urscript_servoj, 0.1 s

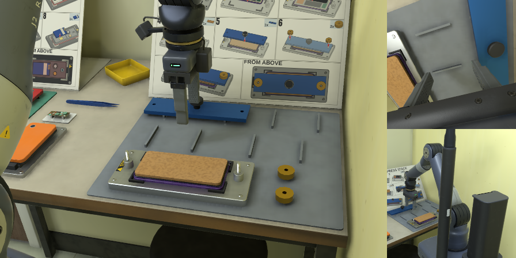R joints -5 46 78 0 57 81, 560 42 65, -1 0 -100, 97 24 -1, 72. Torso joints 521. Base. Camera -53 -324 458, 73 43 -53, 47 -88 -6
servoj([-0.0830, 0.7965, 1.3590, -0.0014, 0.9972, 1.4145])
rq_move(88)
set_torso([0.521])
set_base([0.000, 0.000, 0.0000])

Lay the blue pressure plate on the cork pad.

servoj([-0.1023, 0.9070, 1.1484, 0.0001, 1.0849, 1.4324])
set_base([0.000, 0.000, 0.0001])
